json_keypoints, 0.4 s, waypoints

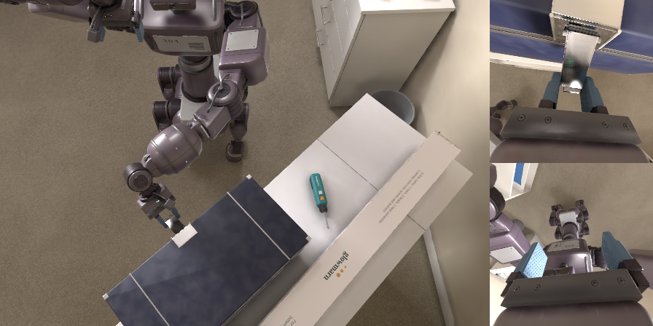R 449 -97 555, 0 0 -100, 0 -100 0, 94. L 855 8 202, 47 42 -78, 68 -74 1, 36. Camera 1157 242 1306, -41 0 -91, -2 100 0
{"right": {"points": [449.4, -97.5, 675.3, 449.5, -40.4, 555.3, 449.4, -154.4, 555.2]}, "left": {"points": [798.8, -42.7, 295.4, 873.6, -12.8, 202.2, 835.8, 28.3, 201.7]}}

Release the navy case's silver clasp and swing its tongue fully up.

{"right": {"points": [449.1, -97.1, 675.1, 449.2, -40.0, 555.2, 449.2, -154.0, 555.1]}, "left": {"points": [817.4, -24.9, 333.6, 869.5, -13.4, 223.0, 834.6, 24.3, 222.5]}}
